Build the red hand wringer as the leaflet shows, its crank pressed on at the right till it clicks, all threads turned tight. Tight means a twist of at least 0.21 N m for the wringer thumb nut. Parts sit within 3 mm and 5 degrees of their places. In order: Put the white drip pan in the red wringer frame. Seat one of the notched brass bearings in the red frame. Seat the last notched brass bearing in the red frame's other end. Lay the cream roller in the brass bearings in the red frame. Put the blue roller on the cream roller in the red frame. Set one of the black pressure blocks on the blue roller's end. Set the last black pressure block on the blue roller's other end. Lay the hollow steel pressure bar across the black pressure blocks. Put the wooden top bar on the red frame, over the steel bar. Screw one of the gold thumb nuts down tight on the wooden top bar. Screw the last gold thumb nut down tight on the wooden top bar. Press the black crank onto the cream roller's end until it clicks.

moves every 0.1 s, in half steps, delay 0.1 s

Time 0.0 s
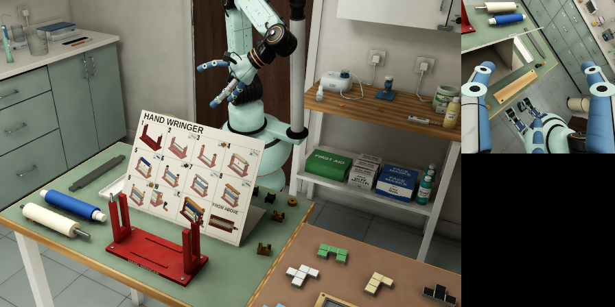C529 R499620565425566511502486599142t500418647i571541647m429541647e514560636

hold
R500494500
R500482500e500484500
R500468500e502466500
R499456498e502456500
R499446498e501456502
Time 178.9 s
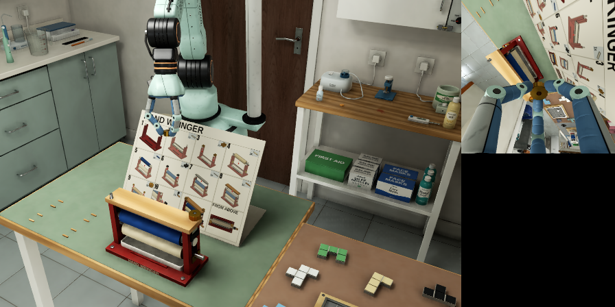C529 R468627505502596473599502515023t500482645i517510646m482510646e473536605

R439544425512452517500
R438546429513450514500
R434550434516448512500
R431550437516446510500t500510496m517492492
R435546447515450506500
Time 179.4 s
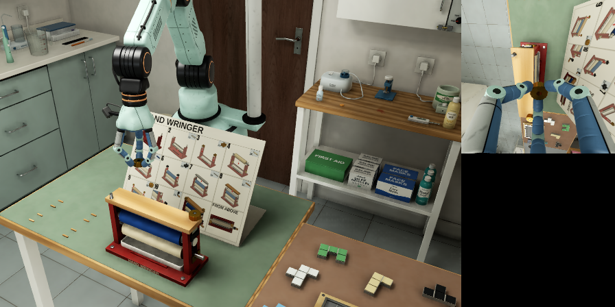C529 R450640485499599487580509560023t500482645i517510646m482510646e467548577

R441542456514454503500
R453534467512464501500
R464526479511472499500
R477518486509482498500
R485512492504490499500
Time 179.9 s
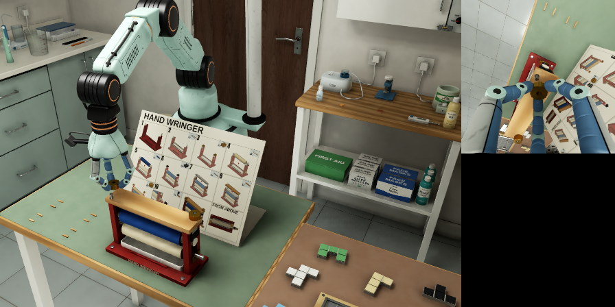C529 R437649476501600499553500585023t500482646i517510646m482510646e459565559

R491508496502494499500
R497504497502496499500
R498502500
hold
Ri484494492m518493491
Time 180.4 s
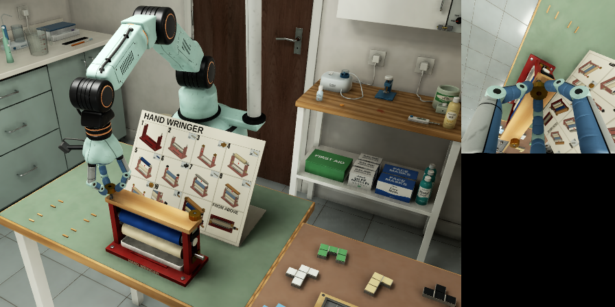C529 R435651475502600502549497587023t500482646i517510646m482510646e457570555

hold
hold
R502504500498500501500
R501510502495502503500
R500514502
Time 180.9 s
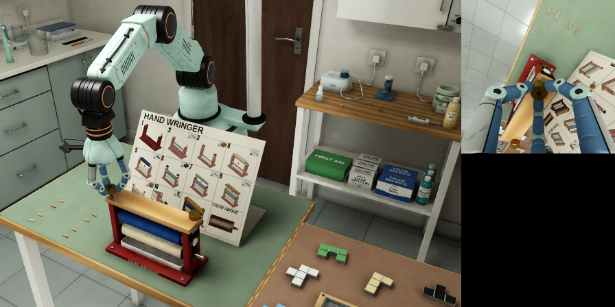C529 R435652475501600501550499587023t500482646i517510646m482511646e457569556

R500514500498500500500
R500514500
R500512500500508500500
R500508500500546500500
R500504500500586500500
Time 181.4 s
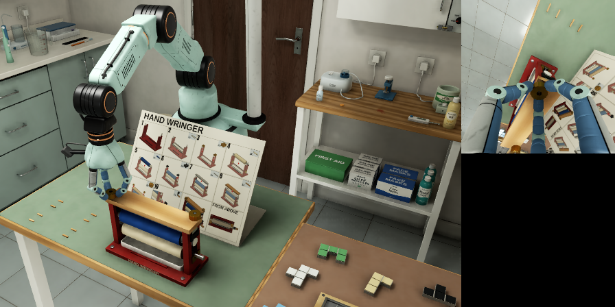C529 R435655475501600500556500583023t500482646i518510646m483511646e457569556

R500500500502604500500
R500500500502608500500t500509496i482495492m516490491
R502500499500610500500
R502500499500608500500
R500500498500610500500
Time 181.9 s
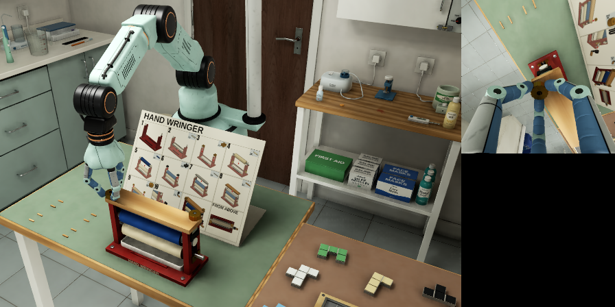C529 R435655476501600500600499498023t500482646i518510646m484512645e457569556

R500500498500608500500
R501500496500610500500
R501500496500608500500
R501500496500608500500i481495491m514491492
R501500496500610500500
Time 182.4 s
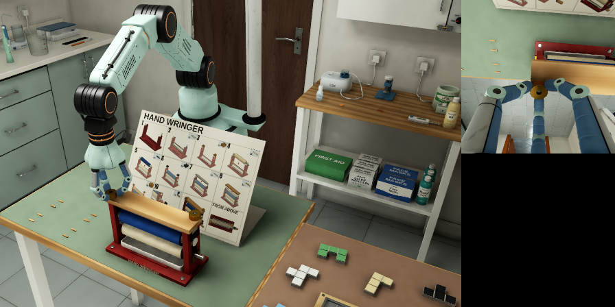C529 R435655476500600500550500414023t500481646i519510646m484511645e457569556

R499500496500610500500
R499500496500610500500
R499500496500610500500
R499500496500608500500t500512495i482496493
R499500498500610500500
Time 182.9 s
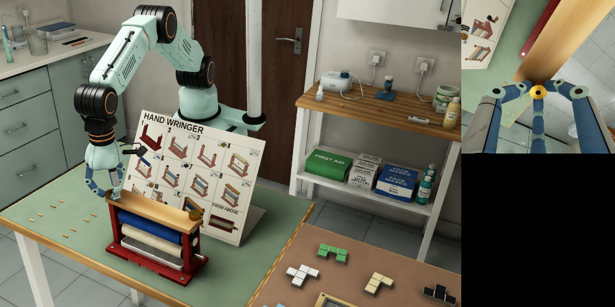C529 R435655476501600500451501413023t500480646i517510646m483510645e457569556

R499500498500608502500
R497500497500608502500
R497500497500608500500i484495492
R497500497500610500500
R497500497500610502500
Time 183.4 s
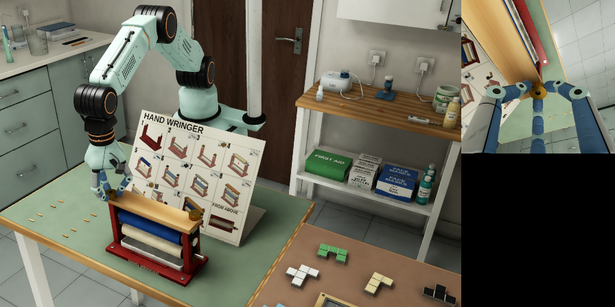C529 R435655475501600500400501497023t500481646i516510646m482510645e457569556

R499500498500610502500i485494493
R499500498500610500500
R496500499500610500500
R496500499500610500500
R498500500502608500500i486492493m516491492
